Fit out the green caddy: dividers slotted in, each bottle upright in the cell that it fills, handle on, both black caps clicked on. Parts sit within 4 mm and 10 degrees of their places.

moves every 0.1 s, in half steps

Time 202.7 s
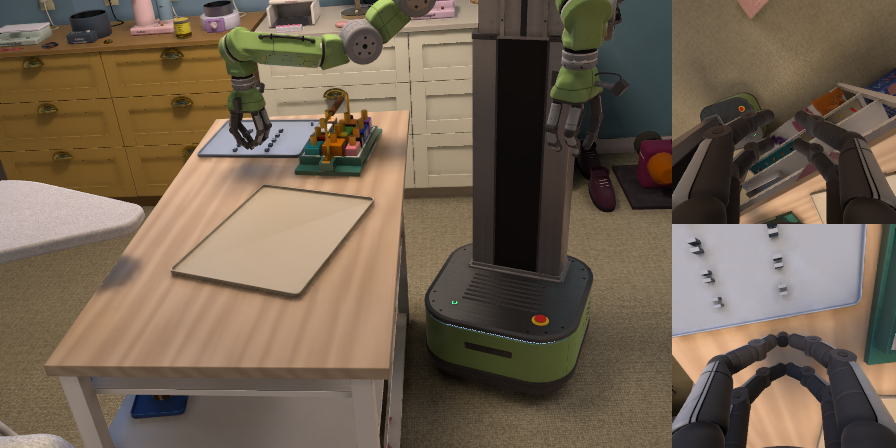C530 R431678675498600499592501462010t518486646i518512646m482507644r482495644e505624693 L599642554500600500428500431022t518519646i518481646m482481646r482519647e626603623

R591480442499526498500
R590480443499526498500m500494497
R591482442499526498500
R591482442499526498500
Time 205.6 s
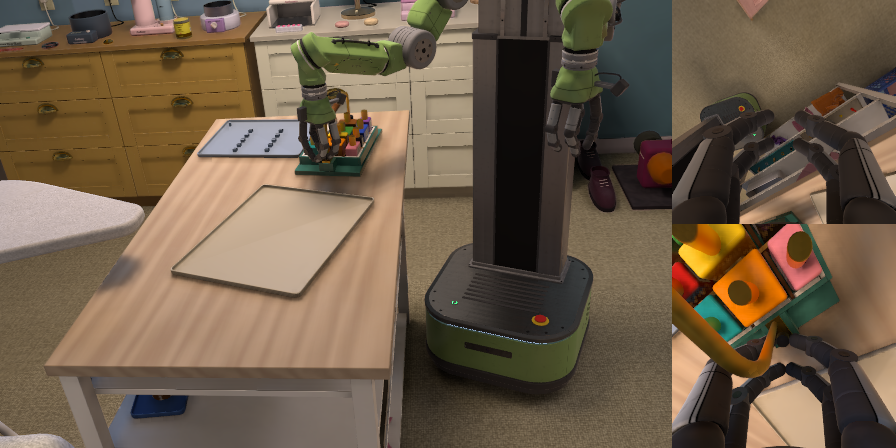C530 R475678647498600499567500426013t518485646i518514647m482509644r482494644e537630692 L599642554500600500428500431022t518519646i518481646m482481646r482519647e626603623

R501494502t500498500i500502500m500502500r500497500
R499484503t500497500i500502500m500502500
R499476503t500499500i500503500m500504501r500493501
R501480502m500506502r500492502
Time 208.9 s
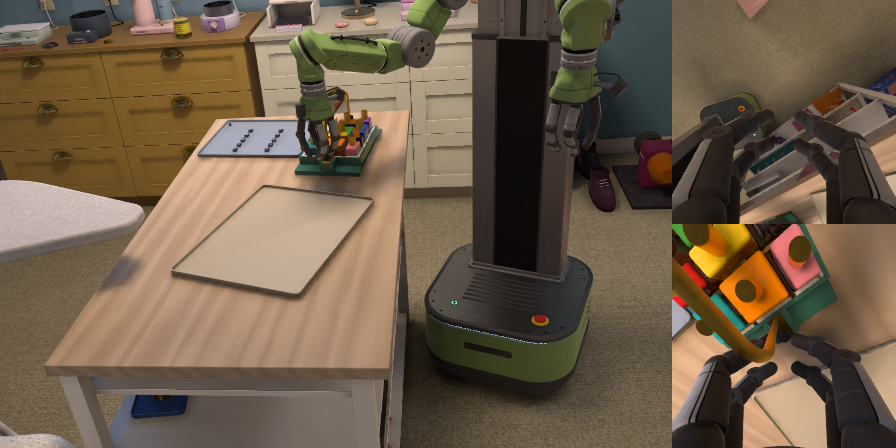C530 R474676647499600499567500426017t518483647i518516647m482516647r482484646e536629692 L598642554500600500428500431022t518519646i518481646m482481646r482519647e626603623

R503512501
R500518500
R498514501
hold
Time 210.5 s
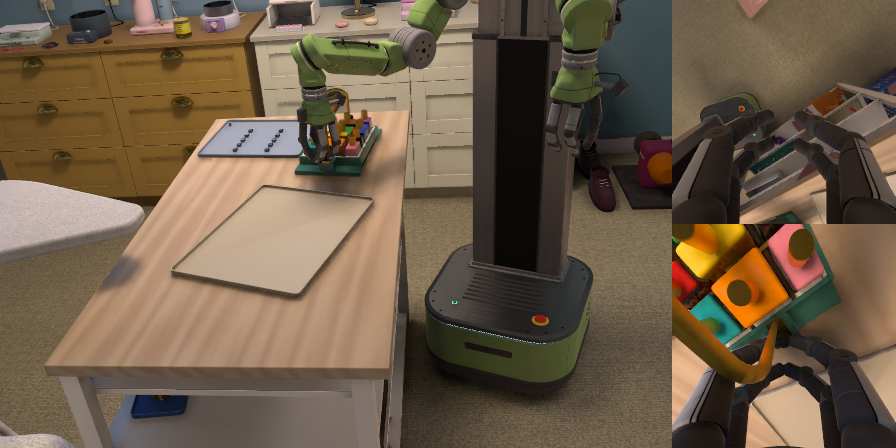C530 R475679647498600499567500426009t518488646i518513646m482505643r482494643e537630692 L599642554500600500428500431022t518519646i518481646m482481646r482519647e626603623

Rt500516493i500478490m500486493r500514494e494506497
Rt500517492i500477489m500485492r500515493
Rt500518492
hold
Rt500517493m500486493
Rt500509497i500488496m500492497r500508497
R503498501t500500499i500499500m500499500r500501500
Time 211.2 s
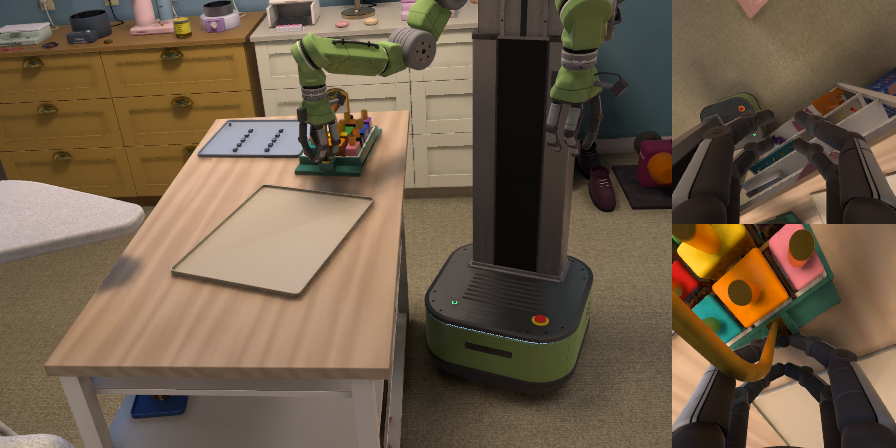C530 R475679647498600498567500426009t518488647i518513647m482505644r482494644e537631693 L599642554500600500428500431022t518519646i518481646m482481646r482519647e626603623

R503500501t500499500i500501500m500501500r500499500
Rt500499499i500501499m500501499r500498499
Rt500499499i500502499m500502499r500498499
R501496502t500498500i500503500m500502500r500498500
R501482502t500492500i500508500m500511502r500490502
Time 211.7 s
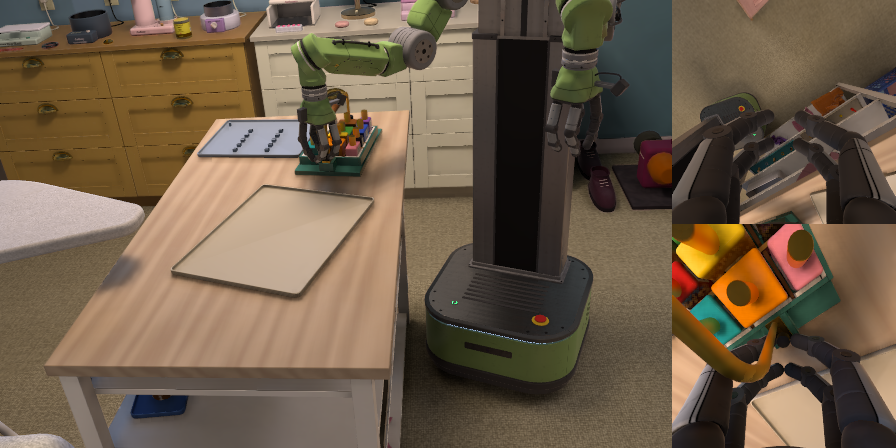C530 R475679647498600498567500426015t518484647i518516646m482508644r482491643e537631692 L599642554500600500428500431022t518519646i518481646m482481646r482519647e626603623

R501460502t500486500i500513500m500518503r500483503
R490446494t500483500i500517500m500522503r500478503
R472442479t500484500i500517500m500522501r500478501
R452442465
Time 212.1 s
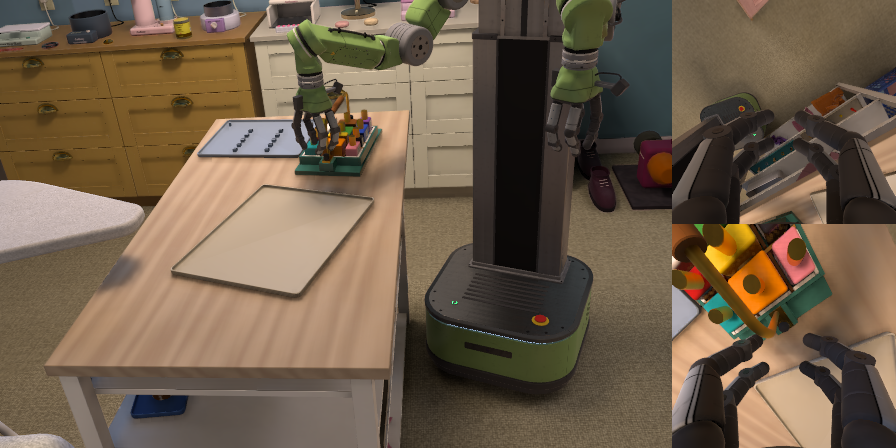C530 R473671646498600498567500426044t518469647i518529647m482526647r482474647e533627690 L599642554500600500428500431022t518519646i518481646m482481646r482519647e626603623

R440442456
R433442453
R431440452
R437444455
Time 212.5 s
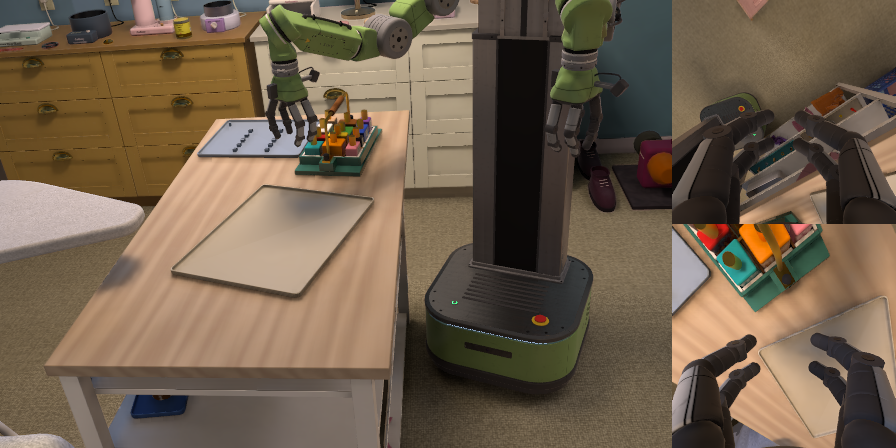C530 R461660636499600499567500426060t518462647i518538647m482538646r482463646e519617680 L599642554500600500428500431022t518519646i518481646m482481646r482519647e626603623

R445450460
R462466471
R483482487
R497494499
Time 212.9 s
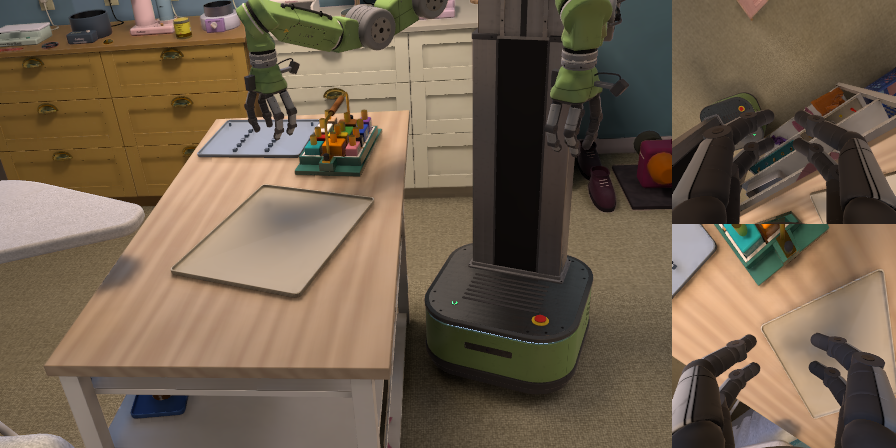C530 R450651629499600499567500426060t518462647i518538647m482538646r482462646e511610673 L599642554500600500428500431022t518519646i518481646m482481646r482519647e626603623

hold
hold
hold
hold
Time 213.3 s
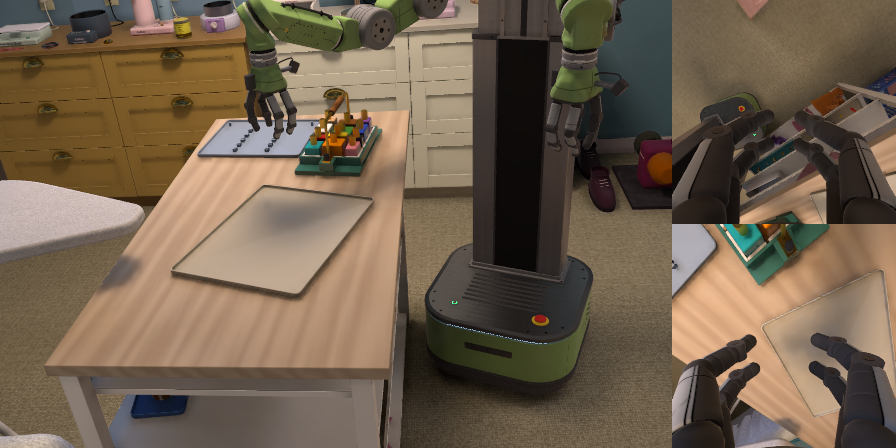C530 R450651629498600499567500426060t518462647i518538647m482538646r482462646e511610674 L599642554500600500428500431022t518519646i518481646m482481646r482519647e626603623

hold
hold
R503498501
hold
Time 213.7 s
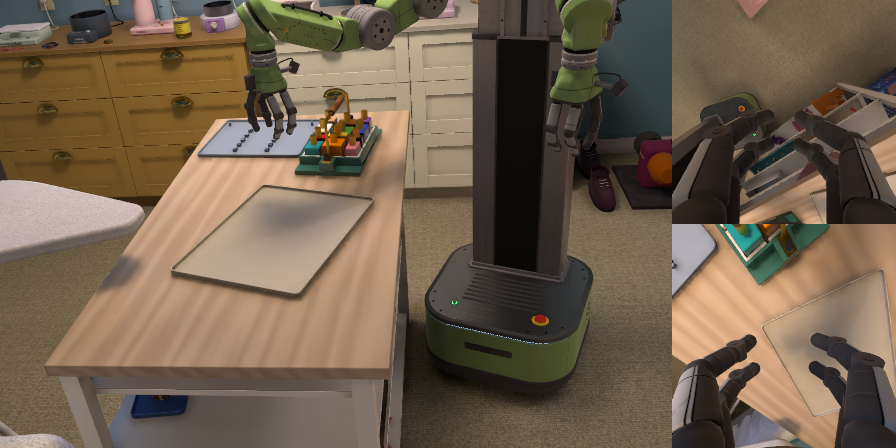C530 R450651629498600499567500426060t518462647i518538647m482538646r482462646e511610674 L599642554500600500428500431022t518519646i518481646m482481646r482519647e626603623

hold
hold
hold
hold
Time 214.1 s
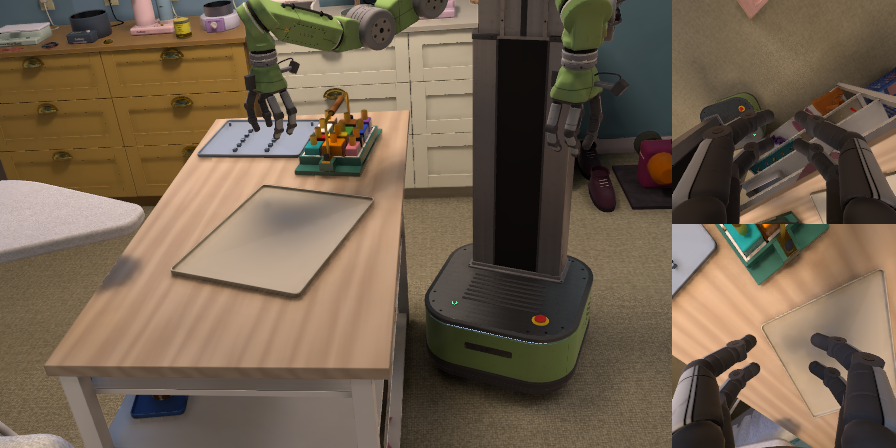C530 R450651629498600499567500426060t518462647i518538647m482538646r482462646e511610674 L599642554500600500428500431022t518519646i518481646m482481646r482519647e626603623

done
